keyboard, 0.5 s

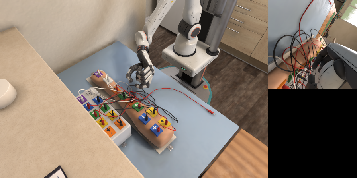R -33 730 604, -66 21 -72, 75 16 -64, 9, tips 24 45 154, 25 88 156, 9 62 104, -14 57 93, -30 56 82. Base. Camera 860, -3 79 62, 100 3 0

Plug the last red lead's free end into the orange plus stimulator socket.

> d82 r3 s13 i14 q24 j23 x1 index 0 -1 0 little -1 0 1
